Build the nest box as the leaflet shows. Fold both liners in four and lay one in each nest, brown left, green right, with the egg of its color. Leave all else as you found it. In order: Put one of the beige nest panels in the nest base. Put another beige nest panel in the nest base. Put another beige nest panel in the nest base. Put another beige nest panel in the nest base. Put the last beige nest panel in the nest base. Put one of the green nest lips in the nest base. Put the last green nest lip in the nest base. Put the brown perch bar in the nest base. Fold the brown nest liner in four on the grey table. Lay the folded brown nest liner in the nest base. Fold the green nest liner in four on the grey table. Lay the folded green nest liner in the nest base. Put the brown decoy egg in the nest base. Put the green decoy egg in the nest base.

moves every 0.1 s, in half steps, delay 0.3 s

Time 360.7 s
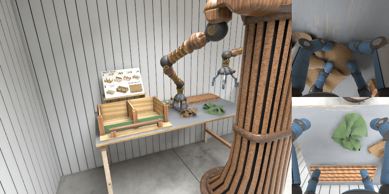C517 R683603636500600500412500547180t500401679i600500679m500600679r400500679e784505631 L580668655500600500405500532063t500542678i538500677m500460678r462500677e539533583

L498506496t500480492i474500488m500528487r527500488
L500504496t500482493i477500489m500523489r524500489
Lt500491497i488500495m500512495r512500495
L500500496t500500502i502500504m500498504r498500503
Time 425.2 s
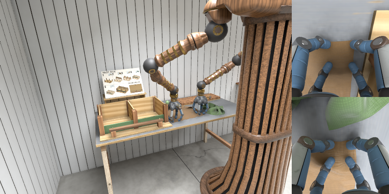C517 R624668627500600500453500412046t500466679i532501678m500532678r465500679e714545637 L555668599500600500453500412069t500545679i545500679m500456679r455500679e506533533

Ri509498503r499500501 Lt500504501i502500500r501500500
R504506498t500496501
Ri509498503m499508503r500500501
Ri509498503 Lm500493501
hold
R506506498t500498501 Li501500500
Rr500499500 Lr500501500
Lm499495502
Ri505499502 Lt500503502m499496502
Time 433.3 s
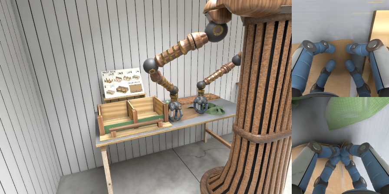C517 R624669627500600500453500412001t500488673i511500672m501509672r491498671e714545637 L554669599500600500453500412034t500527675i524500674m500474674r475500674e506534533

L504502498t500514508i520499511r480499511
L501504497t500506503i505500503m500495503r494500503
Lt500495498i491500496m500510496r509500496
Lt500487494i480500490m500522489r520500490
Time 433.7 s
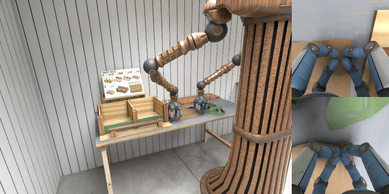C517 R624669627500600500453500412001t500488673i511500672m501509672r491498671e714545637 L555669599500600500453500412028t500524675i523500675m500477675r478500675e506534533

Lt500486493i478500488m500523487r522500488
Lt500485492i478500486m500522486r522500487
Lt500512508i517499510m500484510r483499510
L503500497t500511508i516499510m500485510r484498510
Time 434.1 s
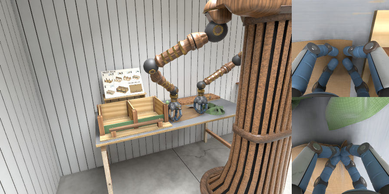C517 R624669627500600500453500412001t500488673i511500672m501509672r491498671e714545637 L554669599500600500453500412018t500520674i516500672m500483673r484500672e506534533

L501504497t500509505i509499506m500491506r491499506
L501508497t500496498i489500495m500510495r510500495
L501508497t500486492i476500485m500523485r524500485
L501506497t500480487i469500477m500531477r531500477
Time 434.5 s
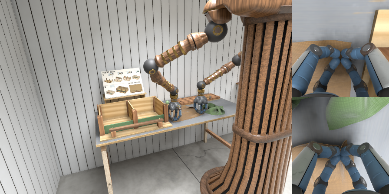C517 R624669627500600500453500412001t500488673i511500672m501509672r491498671e714545637 L555669599500600500453500412015t500518674i516500674m500483674r484500674e506534533

Lt500483489i474499480m500527480r526499480
Lm500526481
L504498498t500509507i513499508m500489508r487499508
Lt500505503i501499502m500499502r498499502
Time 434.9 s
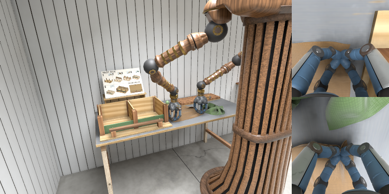C517 R624669627500600500453500412001t500488673i511500672m501509672r491498671e714545637 L554670599500600500453500412003t500513672i508501671m500490671r491501670e506534533

Lt500493496i484499490m500516490r515499491
Lt500480486i468500475m500532475r532499476
Lt500481487m500530476r529499477
Lt500484490i475499480m500526480r525499481
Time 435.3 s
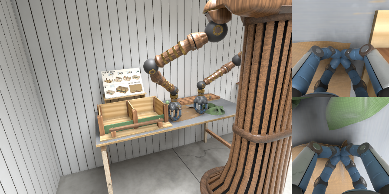C517 R624669627500600500453500412001t500488673i511500672m501509672r491498671e714545637 L555669599500600500453500412008t500515674i511500674m500487674r488501674e506534533

L502500499t500489493i481499486m500520486r519499487
Lt500488493i480499486m500521485r520499486
L502504499
hold
Lt500489493r520499486
Li480499486m501520486r519499487
Lt500487491i478499483m501523483r522499484
Lt500483488i472499477m500529477r528499478
Lt500482487i471499476m500530476r528499477
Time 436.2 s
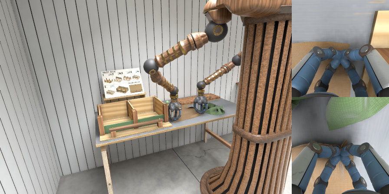C517 R624669627500600500453500412001t500488673i511500672m501509672r491498671e714545637 L555670599500600500453500412003t500512673i508501672m500490673r492501672e506534533

Lr528499477
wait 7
L502506499
hold
L501504497
hold
hold
hold
hold
R502498499
R502496499 L502502499
R502494499 L502498499
R502490499 L502492499
R502486499 L502486499
R503482497 L504480498
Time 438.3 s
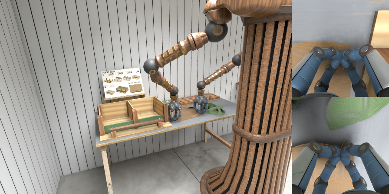C517 R624668627500600500453500412001t500488673i511500672m501509672r491498671e714545637 L555670599500600500453500412003t500512673i508501672m499490673r492501672e506534533

R503480497 L504478498
R502480499 L503480501t500509506i509499507m501492506r490499507
R502488499 L503488501t500507506i507499507m501495506r493499507
L502494499t500505505i505499506r495499506
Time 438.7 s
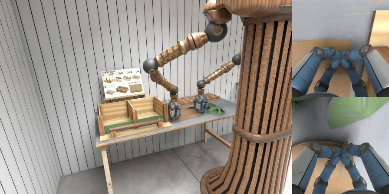C517 R624666627500600500453500412001t500488673i511500672m501509672r491498671e715544638 L555667599500600500453500412003t500512673i508501672m499490673r492501672e505533532

Lt500499502i499500502m500502502r501499502
R502498499 Lt500496500i495500500m500504500r504500500
L504500498t500495500i494500500m500505500r505500500
Lt500495500i494500500m500506500r505500500
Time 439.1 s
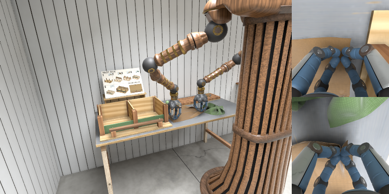C517 R624663627500600500453500412001t500488673i511500672m501509672r491498671e715543639 L555665599500600500453500412015t500519678i514500679m500485679r485500679e505532532

Lt500495500m500507499r506500500
Lt500502499i505500498m500497498r495500499
L504496498500502500500t500508499i512500498m500490498r489500498
L506492500500506500500t500513499i516500498m500485498r483500499
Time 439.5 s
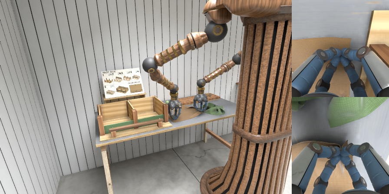C517 R624663627500600500453500412001t500488673i511500672m501509672r491498671e715543639 L555665599500600500453500412008t500514679i511500681m500487680r488500680e505532532

L511486500500512500500r487500500
L515478500500518500500
L520472502500524500500
L525470502500530500500t500503500i504500500m500496500r497500500
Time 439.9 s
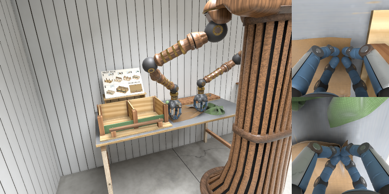C517 R624663627500600500453500412001t500488673i511500672m501509672r491498671e715543639 L555664599500600500451500413022t500521679i520500678m500480678r480500678e504531533

L527474502500532500500t500508500i508500500m500492500r492500500
L528478504500532500500
L528482504500532500500
L529488503500532500500
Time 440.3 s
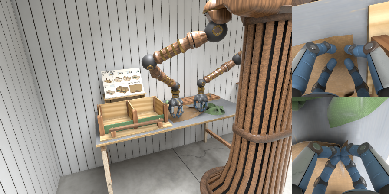C517 R624663627500600500453500412001t500488673i511500672m501509672r491498671e715543639 L559659600500600500436500423036t500528679i527500679m500472679r473500679e504526537

L529490503500532500500
L527490502500532500500e509500522
L529490501500530500500e508512509
L529492501500528500500e509506516
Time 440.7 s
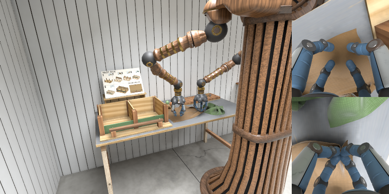C517 R624663627500600500453500412001t500488673i511500672m501509672r491498671e715543639 L566655601500600500417500444050t500535679i534500679m500465679r465500679e505521545

L522492501500526500500
L518494501500520500500
L513496501500510500500
L506498500500504500500
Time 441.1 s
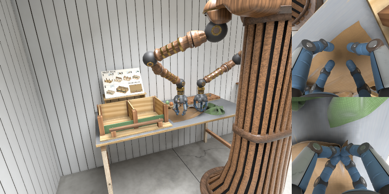C517 R624663627500600500453500412001t500488673i511500672m501509672r491498671e715543639 L571654601500600500408500461050t500535679i534500679m500465679r465500679e506522547

hold
hold
hold
Lt500506502i510500503m500494502r491500503
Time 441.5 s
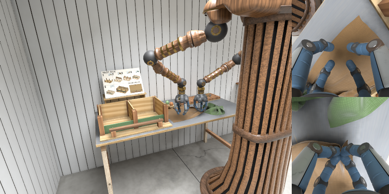C517 R624663627500600500453500412001t500488673i511500672m501509672r491498671e715543639 L573653602500600500404500471050t500535679i534500679m500465679r465500679e507521550

Lt500527507i541500507m500473507r459500507
Lt500549506i573500500m500447505r427500500
Lt500557499i591500480m500437498r409500480
Lt500544494i570500474m500452493r430500473
Lt500527494
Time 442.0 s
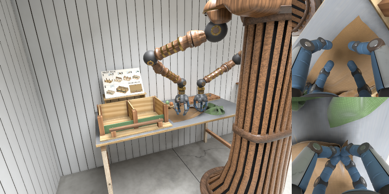C517 R624663627500600500453500412001t500488673i511500672m501509672r491498671e715543639 L573653602500600500404500471069t500545682i548500683m500456682r452500683e507521550

Lt500514496i515500488m500490497r484500488
Lt500506498i506500495
hold
Lt500496500m500501500
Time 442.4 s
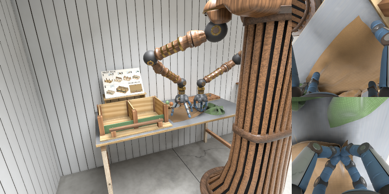C517 R624663627500600500453500412001t500488673i511500672m501509672r491498671e715543639 L573653602500600500404500471192t500606680i640500663m500394680r360500663e507521550

Lt500487500m500507500
Lt500486500m500512500
Lt500490500m500511500
Lt500494500m500511499
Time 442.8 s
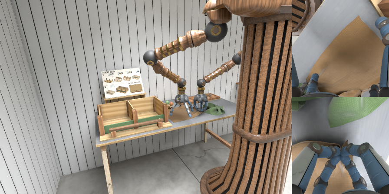C517 R624663627500600500453500412001t500488673i511500672m501509672r491498671e715543639 L573653602500600500404500471196t500608679i646500658m500391679r355500658e507521550

Lt500495500m500511499
Lt500495500m500511500
Lt500494500m500512500
Lt500493500m500513500
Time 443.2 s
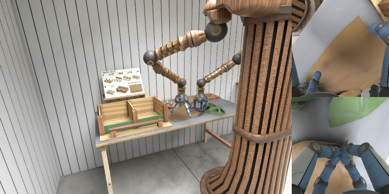C517 R624663627500600500453500412001t500488673i511500672m501509672r491498671e715543639 L573653602500600500404500471171t500595679i646500658m500405679r355500658e507521550

Lt500492500m500512500
Lt500492500m500512500
Lt500492500m500512500
Lt500492500m500512500
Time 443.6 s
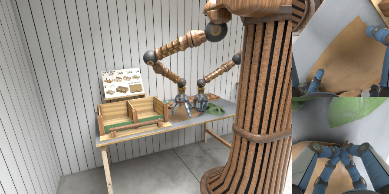C517 R624663627500600500453500412001t500488673i511500672m501509672r491498671e715543639 L573653602500600500404500471145t500586679i646500658m500422679r355500658e507521550

Lt500492500m500512500
Lt500492500m500512500
Lt500489500m500512500
Lt500488500m500512500
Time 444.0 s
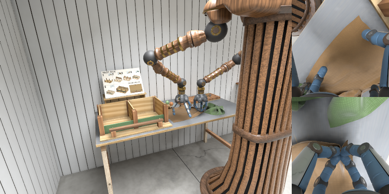C517 R624663627500600500453500412001t500488673i511500672m501509672r491498671e715543639 L573653602500600500404500471123t500577679i646500658m500435679r355500658e507521550

Lt500488500m500512500
Lt500488500m500511500
Lt500488500m500505500
Lt500488500m500504500
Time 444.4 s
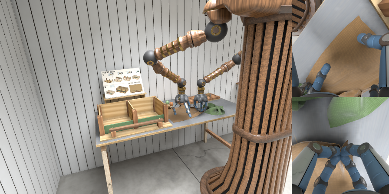C517 R624663627500600500453500412001t500488673i511500672m501509672r491498671e715543639 L573653602500600500404500471096t500564679i646500658m500449679r355500658e507521550

Lt500488500
Lt500496498m500510497r501500501
Lt500499500m500501500r499500499
Lt500498500m500502500
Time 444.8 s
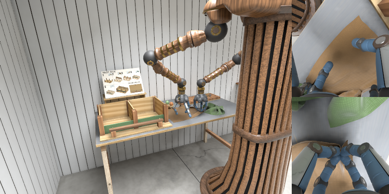C517 R624663627500600500453500412001t500488673i511500672m501509672r491498671e715543639 L573653602500600500404500471071t500548679i646500658m500458679r355500658e507521550

L501498497t500487496i497500502m500514494r503500503
L498500496t500500501i498500501m500498500r502500502
Lt500501501i501500499m500494502r499500499
L498502496r498500498
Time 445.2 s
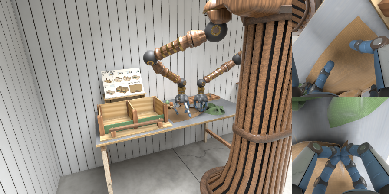C517 R624663627500600500453500412001t500488673i511500672m501509672r491498671e715543639 L573653602500600500404500471061t500543679i646500658m500463678r354500658e507521550

L498502494
L498502494r497500497
L498502496
L497502497
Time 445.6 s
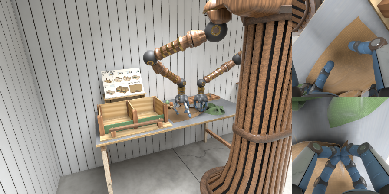C517 R624663627500600500453500412001t500488673i511500672m501509672r491498671e715543639 L572654601500600500404500471059t500540679i646500658m500462679r356500659e506521549

L496500495
L498500494
L498502496
L498502496
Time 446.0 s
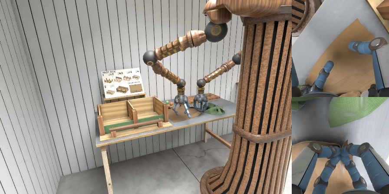C517 R624663627500600500453500412001t500488673i511500672m501509672r491498671e715543639 L571654600500600500404500471060t500540679i646500658m500461679r356500660e506521549

L498502496
L498502494
L498502494
L498500496e499514487
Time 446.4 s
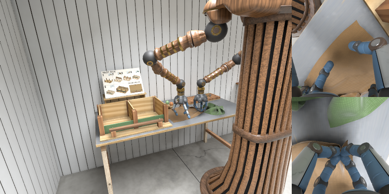C517 R624663627500600500453500412001t500488673i511500672m501509672r491498671e715543639 L570655600500600500404500471060t500540679i646500658m500461679r356500660e506521548

L498500496e500522478
L498502494501500502500e500522478
L496502495e501516487
L498502494
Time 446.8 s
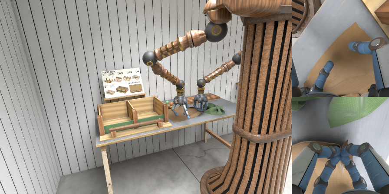C517 R624663627500600500453500412001t500488673i511500672m501509672r491498671e715543639 L569656599500600500404500471060t500540679i646500658m500461679r356500660e505522546

L497502497
L498502496
L498502494
L498502494
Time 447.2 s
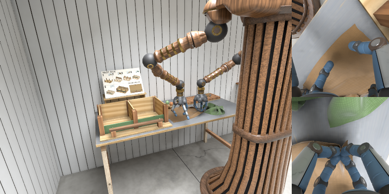C517 R624663627500600500453500412001t500488673i511500672m501509672r491498671e715543639 L568656598500600500404500471060t500540679i646500658m500461679r356500660e505525542

L498502494
L498500496
L499500498
hold
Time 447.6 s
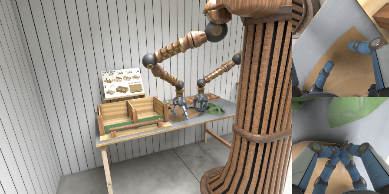C517 R624663627500600500453500412001t500488673i511500672m501509672r491498671e715543639 L567657598500600500404500471060t500540679i646500658m500461679r356500660e505525541

hold
L500500496
L498500494
L496500495
L497502497
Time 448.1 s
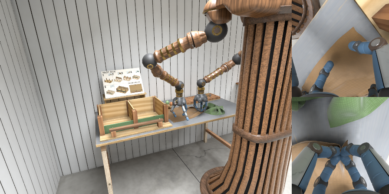C517 R624663627500600500453500412001t500488673i511500672m501509672r491498671e715543639 L566658597500600500404500471060t500540679i646500658m500461679r356500660e505526541

L498502496
L498502496
L496502495
L496502495
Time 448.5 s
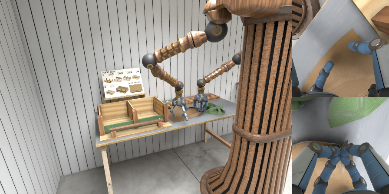C517 R624663627500600500453500412001t500488673i511500672m501509672r491498671e715543639 L565658597500600500404500471060t500540679i646500658m500461679r356500660e504525540

L498504496
L499504498
L501504497
L500506496
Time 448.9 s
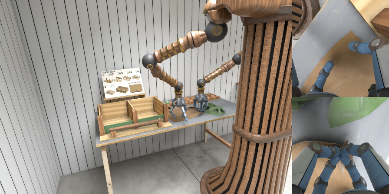C517 R624663627500600500453500412001t500488673i511500672m501509672r491498671e715543639 L564659596500600500404500471060t500540679i646500658m500461679r356500660e504526539

L498506496
L498504496
L501504497e502510495
L501506497e503518488
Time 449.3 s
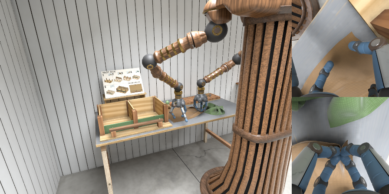C517 R624663627500600500453500412001t500488673i511500672m501509672r491498671e715543639 L564661595500600500404500471060t500540679i646500658m500461679r356500660e504526539

L499506498e506524482
L498506496e505522481
L498504496e504516490
L501506497
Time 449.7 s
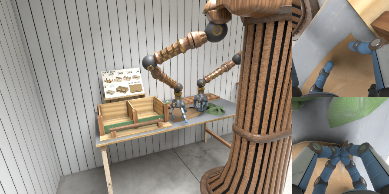C517 R624663627500600500453500412001t500488673i511500672m501509672r491498671e715543639 L563662595500600500404500471060t500540679i646500658m500461679r356500660e504529537

L499506498
L498504496
L501502497
L501502497
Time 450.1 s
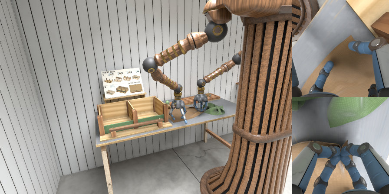C517 R624663627500600500453500412001t500488673i511500672m501509672r491498671e715543639 L562664595500600500404500471060t500540679i646500658m500461679r356500660e505532533

L501502497
hold
hold
hold
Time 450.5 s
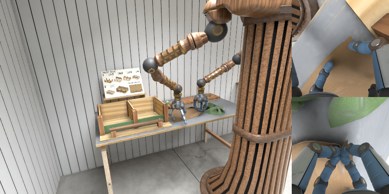C517 R624663627500600500453500412001t500488673i511500672m501509672r491498671e715543639 L562665594500600500404500471060t500540679i646500658m500461679r356500660e505533533

L502498499
L502500499
L502502499
L502506499
L500506500
L502506499500502500500
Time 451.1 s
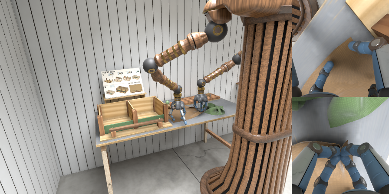C517 R624663627500600500453500412001t500488673i511500672m501509672r491498671e715543639 L562666594500600500404500471060t500540679i646500658m500461679r356500660e505533533

L502504499
hold
hold
hold
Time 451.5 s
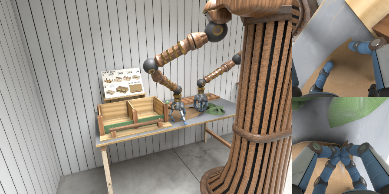C517 R624663627500600500453500412001t500488673i511500672m501509672r491498671e715543639 L562667595500600500404500472060t500540679i646500658m500461679r356500660e506533533

L504500498
hold
L502502499
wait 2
L501502497
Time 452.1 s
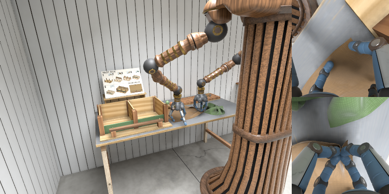C517 R624663627500600500453500412001t500488673i511500672m501509672r491498671e715543639 L562668595500600500404500472060t500540679i646500658m500461679r356500660e506534534

hold
L502502499
hold
hold
hold
L501504497t500500501
Lm499499501
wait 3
L504504498t500497499m500503499r498500498
Lt500491497i495500504m500512496r501500501
L504502500t500482492i493500506m500525489r504500503
L506500500t500474487i492500506m500536480r506500505
L506500500t500476487i492500506m500533480r508500506
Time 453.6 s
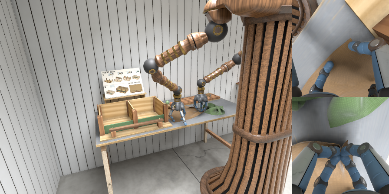C517 R624663627500600500453500412001t500488673i511500672m501509672r491498671e715543639 L562668595500600500404500472056t500538679i646500658m500462678r357500660e506534534

L506500500t500487494i492500506m500517491r508500506
L506500500t500520512i509500493m500475517r492500493
L504500500t500521512m500473517
L504500500t500515509m500477514
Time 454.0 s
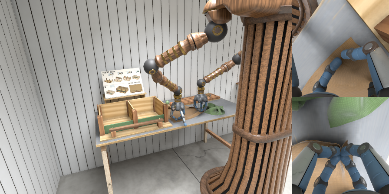C517 R624663627500600500453500412001t500488673i511500672m501509672r491498671e715543639 L562669595500600500404500472000t500512666i637500665m500496661r362500665e506535534

L504500500t500506504
Lt500554507m500497503
L504504500t500567502
Lt500518505m500499501
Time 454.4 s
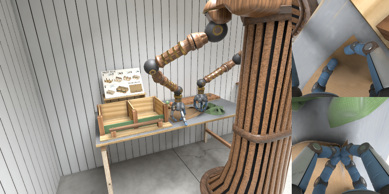C517 R624663627500600500453500412001t500488673i511500672m501509672r491498671e715543639 L563669595500600500404500472031t500526676i645500659m500476676r356500659e507535534

L498510496t500479497m500501500
L498506496t500483497m500503500
L506506498t500491497m500501500
L506502500t500487495i498500501m500517492r503500503
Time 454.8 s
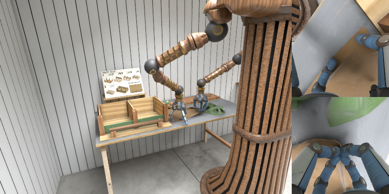C517 R624663626499600500453500412001t500488673i510501672m501509672r491499671e715543639 L565668596499600500404499472070t500562681i646500658m500473679r355500658e507535536

L506502498t500475490i495500504m500531482r508500506
L506500498t500469484i492500506m500539471
L504498500t500479489i492500506m500527480r508500506
L504498500t500494499i492500506m500507498r508500506
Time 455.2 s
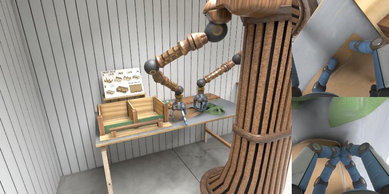C517 R624663627500600500453500412001t500488673i511500672m501509672r491498671e715543639 L564668596499600500404499472042t500539678i645500659m500478677r355500658e507535535

L506500500t500514511i508500494m500478518r491500493
Lt500508509m500480516
L504498500t500500506
L504498500t500490503m500496504
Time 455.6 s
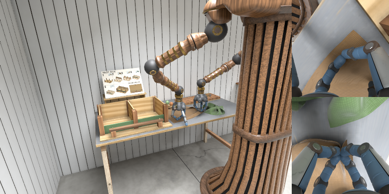C517 R624663627500600500453500412001t500488673i511500672m501509672r491498671e715543639 L565669596500600500404500472000t500517670i636500665m500504663r365500666e507536535

L506502500t500484497i500499500m500510496r501500500
L506504500t500477489i496500503m500525484r506500505
L506504500t500476485i492500507m500531477r508500506
L506500500t500476483i492500506m500532473r508500506
